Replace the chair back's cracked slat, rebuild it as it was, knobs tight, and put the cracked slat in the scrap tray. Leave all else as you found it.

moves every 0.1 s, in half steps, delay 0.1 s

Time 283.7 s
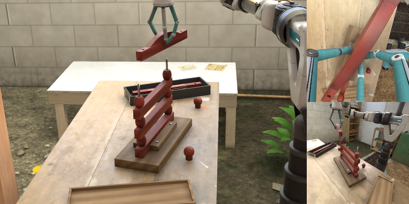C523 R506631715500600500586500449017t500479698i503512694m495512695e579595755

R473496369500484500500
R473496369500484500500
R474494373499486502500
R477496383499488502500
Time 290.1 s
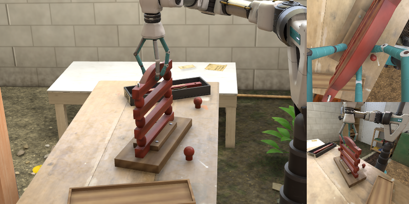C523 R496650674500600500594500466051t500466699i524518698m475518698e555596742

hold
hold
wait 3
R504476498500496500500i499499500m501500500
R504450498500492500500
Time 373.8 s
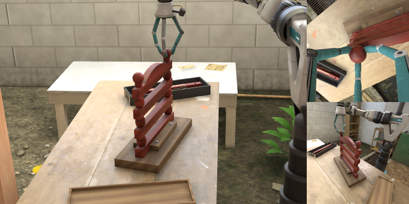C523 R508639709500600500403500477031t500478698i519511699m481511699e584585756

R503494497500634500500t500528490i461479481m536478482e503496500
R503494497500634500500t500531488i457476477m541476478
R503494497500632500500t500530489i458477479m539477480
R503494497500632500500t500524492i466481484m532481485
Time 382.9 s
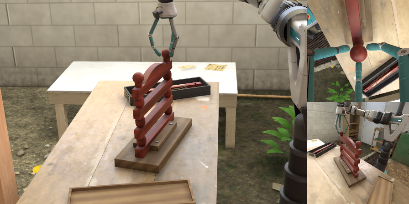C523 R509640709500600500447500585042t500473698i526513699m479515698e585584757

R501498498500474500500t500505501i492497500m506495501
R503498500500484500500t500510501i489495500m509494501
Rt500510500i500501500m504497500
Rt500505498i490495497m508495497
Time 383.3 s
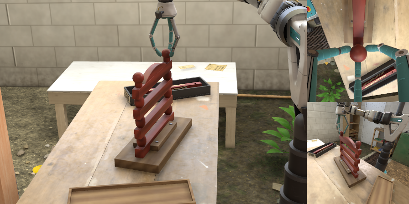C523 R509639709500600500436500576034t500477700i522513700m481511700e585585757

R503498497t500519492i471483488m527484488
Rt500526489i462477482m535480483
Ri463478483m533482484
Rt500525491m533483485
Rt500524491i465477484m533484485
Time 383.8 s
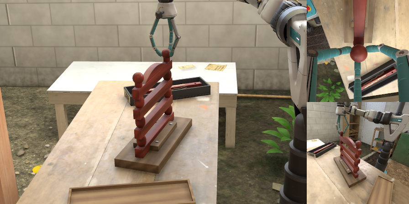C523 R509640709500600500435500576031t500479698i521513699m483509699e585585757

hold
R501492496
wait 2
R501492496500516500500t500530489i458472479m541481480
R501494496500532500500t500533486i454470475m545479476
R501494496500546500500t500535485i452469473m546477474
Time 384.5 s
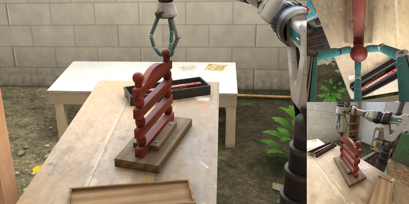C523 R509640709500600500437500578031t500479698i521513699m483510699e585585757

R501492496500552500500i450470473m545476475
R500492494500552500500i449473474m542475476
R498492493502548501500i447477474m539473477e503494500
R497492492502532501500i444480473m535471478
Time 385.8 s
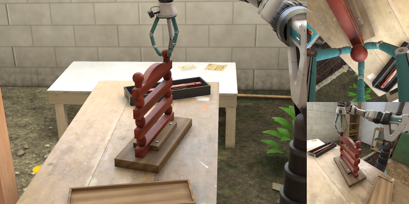C523 R509640709500600500475500597033t500478697i526507699m487517699e585584756

Rt500499500m499500500
Rt500495500i504504500m494502500
Rt500492501i501505500m488501500
Rt500493501i500505500m489499500
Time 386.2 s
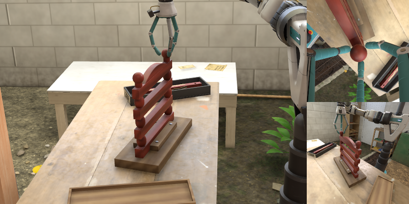C523 R509639709500600500475500597043t500474698i529510699m482519699e585584756

Rt500497501i498504500m494498500
R503498497m498498500
Rt500500501
hold
Rm500499500
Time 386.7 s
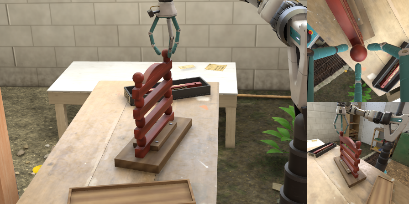C523 R509639709500600500475500597050t500469700i527515699m473516699e585584756

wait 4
R504500498
hold
hold
hold
R501472498t500497500i502502500m498501500
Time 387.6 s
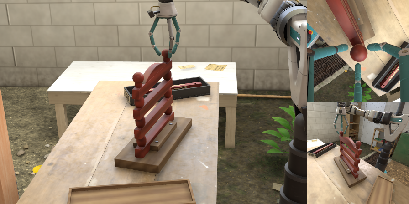C523 R509640709500600500475500597050t500469700i527515699m473516699e585584757

R504446495t500492500i507505500m493504500
R519416490t500491500i508505500m491505500
R542406481
R576426470t500497500
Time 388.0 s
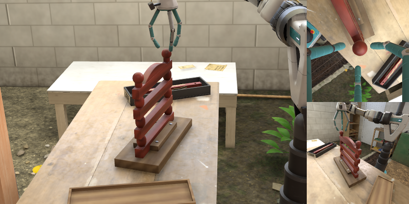C523 R510630708500600500475500597066t500460700i534520699m466520699e585582756

R605456461
R617480455
R617490455
R595494463e544514514
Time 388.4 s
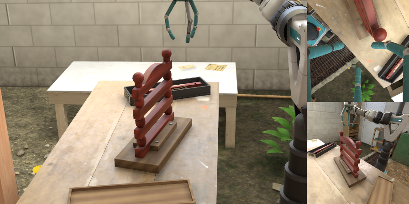C523 R528622702499600500475499597070t500459700i535520699m464521699e591582758

R569496472e536506510
R538496483e523504507
Re510508503
hold
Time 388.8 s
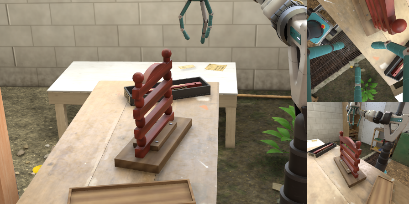C523 R539622697499600500475499597070t500459700i535520699m464521699e597582759

hold
hold
hold
hold
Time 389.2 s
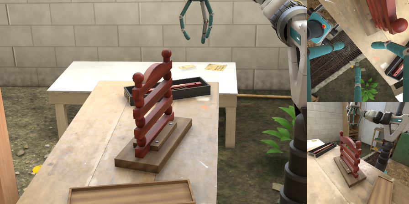C523 R539622697500600500475500597070t500459700i535520699m464521699e597583759

R503498497
hold
hold
hold
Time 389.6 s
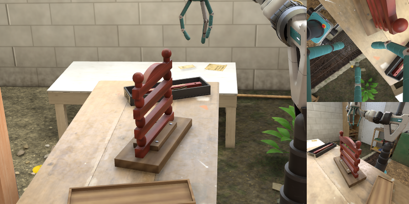C523 R539622697500600500475500597070t500459700i535520699m464521699e596583759

hold
hold
hold
hold
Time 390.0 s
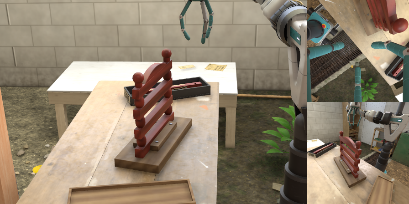C523 R539622697500600500475500597070t500459700i535520699m464521699e596583759

done
